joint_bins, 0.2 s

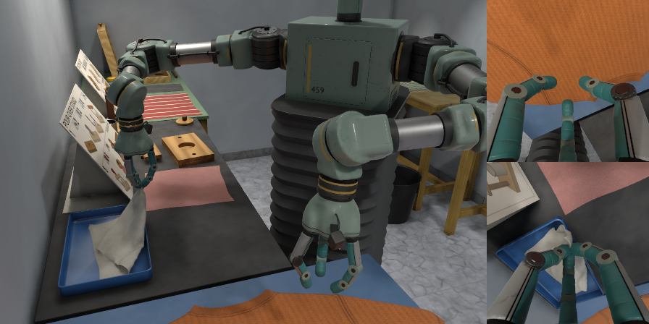R joints 78 71 -86 109 -128 101 110, 423 -408 111, 0 0 -100, 22 97 0, 0, tips 0 -5 147, 9 7 147, -5 5 147. L joints 89 29 -94 87 -127 94 -9, 592 142 141, 17 -3 -99, 76 -64 15, 36, tips 0 26 147, 23 -13 147, -23 -13 147. Torso joints 366. Base. Camera 1129 288 607, -80 -43 -42, -47 88 -1

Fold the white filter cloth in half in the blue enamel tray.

121 125 128 142 123 124 147 6 128 128 128 128 128 128 128 128 128 128 128 128 128 128 128 128 65 128 128 128 128 128 128 128 128 128 128 128 128 128
